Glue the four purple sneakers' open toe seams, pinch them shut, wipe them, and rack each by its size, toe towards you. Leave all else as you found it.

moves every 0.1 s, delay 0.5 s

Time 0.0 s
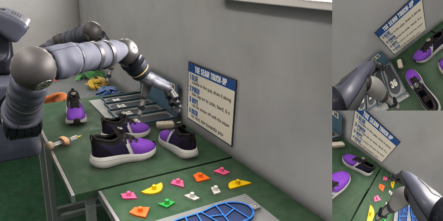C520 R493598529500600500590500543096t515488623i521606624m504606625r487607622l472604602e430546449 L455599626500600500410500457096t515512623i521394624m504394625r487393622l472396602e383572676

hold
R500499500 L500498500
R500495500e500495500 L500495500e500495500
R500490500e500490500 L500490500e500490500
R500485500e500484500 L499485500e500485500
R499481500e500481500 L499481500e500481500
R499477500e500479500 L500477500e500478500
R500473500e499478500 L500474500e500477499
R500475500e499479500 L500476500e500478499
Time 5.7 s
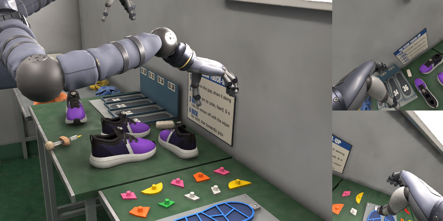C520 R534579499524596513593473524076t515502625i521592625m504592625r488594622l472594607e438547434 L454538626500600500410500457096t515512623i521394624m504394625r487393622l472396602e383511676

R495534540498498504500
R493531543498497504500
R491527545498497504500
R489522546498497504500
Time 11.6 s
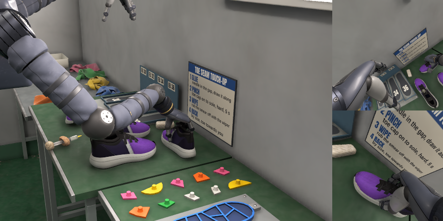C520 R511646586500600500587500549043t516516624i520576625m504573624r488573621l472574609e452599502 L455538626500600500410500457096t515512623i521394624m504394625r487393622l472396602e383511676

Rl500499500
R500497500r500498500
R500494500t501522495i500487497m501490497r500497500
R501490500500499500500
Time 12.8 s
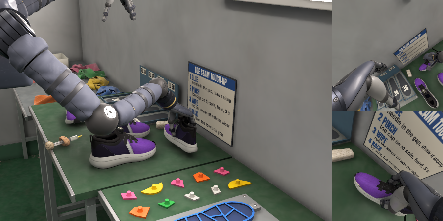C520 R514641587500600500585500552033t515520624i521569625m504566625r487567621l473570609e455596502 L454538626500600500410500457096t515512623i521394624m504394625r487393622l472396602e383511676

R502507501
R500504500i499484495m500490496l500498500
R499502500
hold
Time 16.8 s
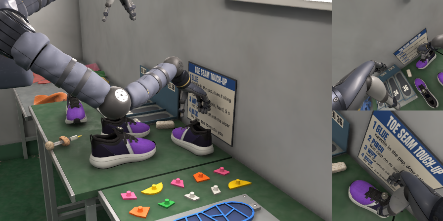C520 R525623592500600500580500560078t515500624i521594625m504593626r488594622l472595607e463585509 L454538626500600500410500457096t515512623i521394624m504394625r487393622l472396602e383511676

Rt500493500i501506500m502507500r500470491l502484504
Rt500490499i502507500m502510500r501450469l506454494
Rt500491499i502508499m502510500r502456454l507445468
Rr502477455l504463451
Rr501495474l501488461
Rl500501484
Rr500501497
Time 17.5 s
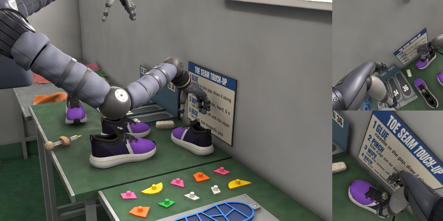C520 R525623592500600500580500560085t515497624i521597625m504596626r488583620l473591608e463586509 L454538626500600500410500457096t515512623i521394624m504394625r487393622l472396602e383511676

R497499499l501500498
R492498496r500500499
R484497491
R475495485l500501499e496506476
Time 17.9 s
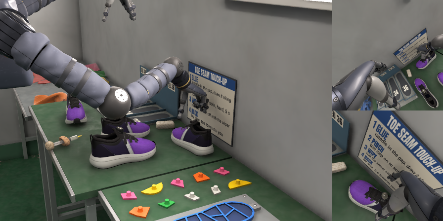C520 R525623592500600500580500560096t515488623i523605624m506606626r490540569l479537565e463586509 L454538626500600500410500457096t515512623i521394624m504394625r487393622l472396602e383511676

R467493480
R460491477
R459492477l500500499
R464493479
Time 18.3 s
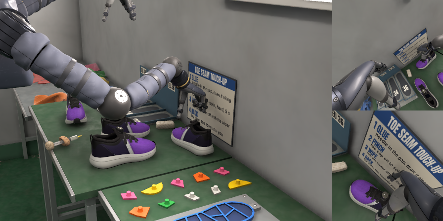C520 R524623591500600500580500560096t515488623i523605624m506606626r490541567l479538562e463586508 L455538626500600500410500457096t515512623i521394624m504394625r487393622l472396602e383511676

R472494484
R480496489
R488498494
hold
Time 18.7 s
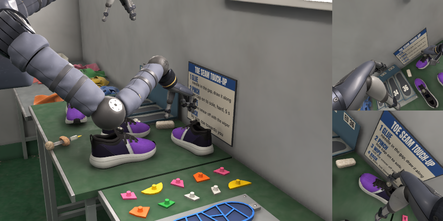C520 R510620583501600500580499560096t515488623i523605624m506606626r490540566l479539560e460590496 L455538626500600500410500457096t515512623i521394624m504394625r487393622l472396602e383511676

hold
R500500500500500501500
hold
hold
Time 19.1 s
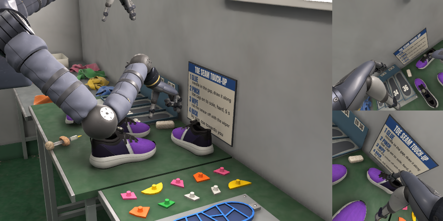C520 R498617576501600500580499559096t515488623i523605624m506606626r490540566l479539560e456592487 L454538626500600500410500457096t515512623i521394624m504394625r487393622l472396602e383511676

B496500500
B485500500
B470500500
B456500500
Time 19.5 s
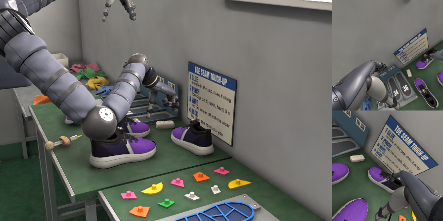C520 R496617575500600500580500560096t515488623i523605624m506606626r490540566l479539560e455592486 L455538626500600500410500457096t515512623i521394624m504394625r487393622l472396602e383511676

B447500500
B443500500
R497498498 L496498498 B445500500
B452500500
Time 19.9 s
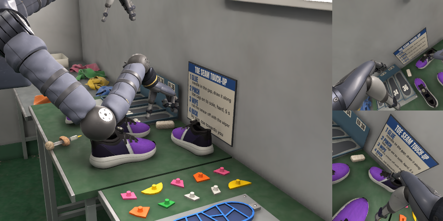C520 R495618575499600500580501560096t515488623i523605624m506606626r490540566l479539560e453592485 L454539625499600500410499457096t515512623i521394624m504394625r487393622l472396602e381511675

B463500500
B478500500
hold
hold
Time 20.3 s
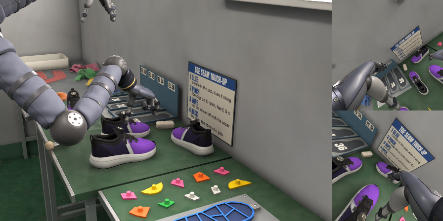C520 R478617567500600500580500560096t515488623i523605624m506606626r490540566l479539560e434592476 L436538617500600500410500457096t515512623i521394624m504394625r487393622l472396602e362511666

hold
hold
hold
hold
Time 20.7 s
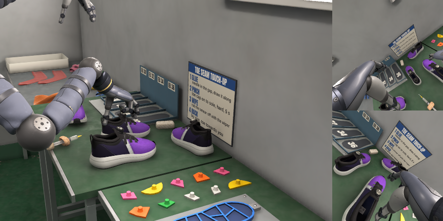C520 R460617558500600500580500560096t515488623i523605624m506606626r490540566l479539560e419592469 L418538608500600500410500457096t515512623i521394624m504394625r487393622l472396602e347511659

hold
hold
hold
hold
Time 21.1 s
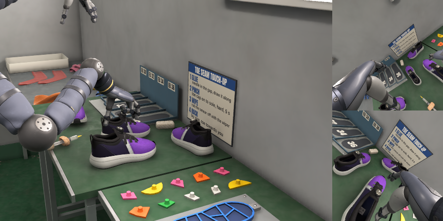C520 R461618558500600500580500560096t515488623i523605624m506606626r490540566l479539560e419592469 L419539609500600500410500457096t515512623i521394624m504394625r487393622l472396602e347511659

R493499502
R485499505501499499500
R476500510
R468500514501498498500
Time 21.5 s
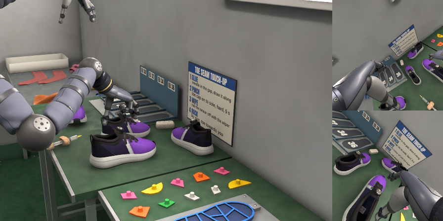C520 R460617558500600500580500560096t515488623i523605624m506606626r490540566l479539560e419592469 L418538608500600500410500457096t515512623i521394624m504394625r487393622l472396602e347511659

R460500518502497497500
R453501520502497498500
R450500521502497498500
R450500521502497497500
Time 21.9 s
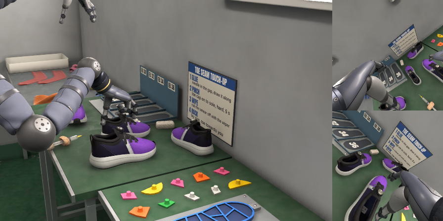C520 R458617559500600501580499560096t515488623i523605624m506606626r490540566l479539560e419593469 L418538608500600500410500457096t515512623i521394624m504394625r487393622l472396602e347511659

R450500521502497497500
R451501520502497498500
R453506520502497498500e485512520
R456512519502498498500
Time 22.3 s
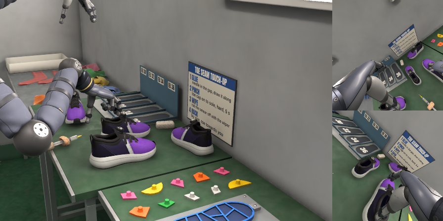C520 R444617565503600503578496562096t515488623i523605624m506606626r490540566l479539560e414598473 L419538609500600500410500457096t515512623i521394624m504394625r487393622l472396602e347511659

R460520517502498498500
R464527515502498498500
R470530512502498499500
R476529509501498499500
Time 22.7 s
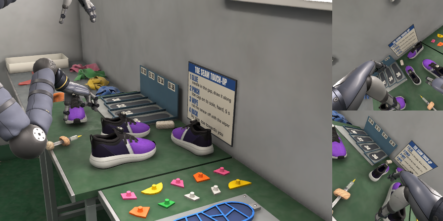C520 R420617575508599507575490566096t515488623i523605624m506606626r490540566l479539560e408604482 L418538609500600500410500457096t515512623i521394624m504394625r487393622l472396602e347511659

R484523506e491504500
R490515504
R495507502
hold
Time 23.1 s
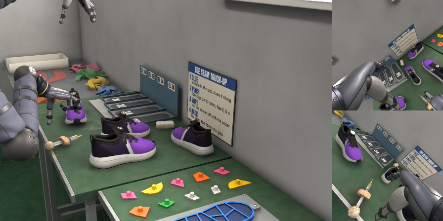C520 R403625583511599510572486568096t515488623i523605624m506606626r490540566l479539560e399610488 L418538609500600500410500457096t515512623i521394624m504394625r487393622l472396602e347511659

R500500500
hold
R500501500
R500506500
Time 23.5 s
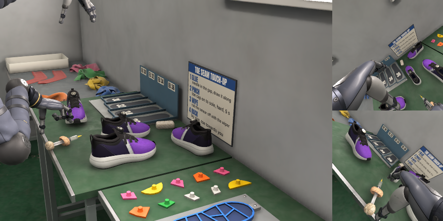C520 R395634586512599511571484569096t515488623i523605624m506606626r490540566l479539560e394612488 L418538608500600500410500457096t515512623i521394624m504394625r487393622l472396602e347511659

R500512500
R500518500501500500500
R500522499501501500500
R500522499
R500519500
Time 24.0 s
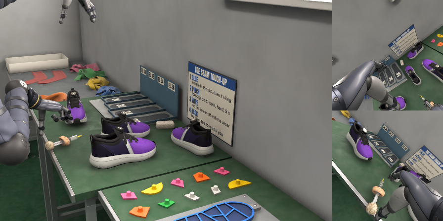C520 R394636586511599511571484569096t515488623i523605624m506606626r490540566l479539560e394612488 L418538609500600500410500457096t515512623i521394624m504394625r487393622l472396602e347511659

R500515500
R500512500e501500498
R500508500
R500505500
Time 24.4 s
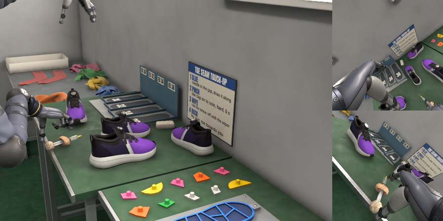C520 R394644586511599511571484568096t515488623i523605624m506606626r490540566l479539560e392613486 L418538609500600500410500457096t515512623i521394624m504394625r487393622l472396602e347511659

hold
hold
hold
Rt500504501i500492501m500495500
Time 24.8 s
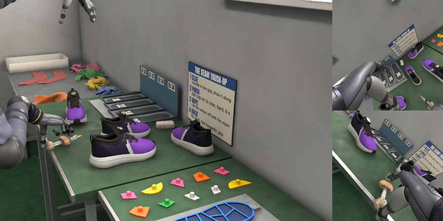C520 R394650586512599511572484568096t515488623i523605624m506606626r490540566l479539560e391614485 L418538609500600500410500457096t515512623i521394624m504394625r487393622l472396602e347511659

hold
Ri500493501
Rt500506501i500495500m500496500
Rt500506500i500495500m500496500
Rt500504500i500495500m500496500
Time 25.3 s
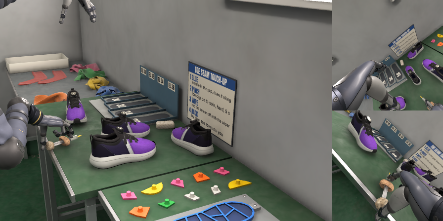C520 R394651586512599511572484568096t515488623i523605624m506606626r490540566l479539560e391614485 L418538609500600500410500457096t515512623i521394624m504394625r487393622l472396602e347511659

Rt500499500i500499500m500495500
hold
Rm500495500
Rm500495500
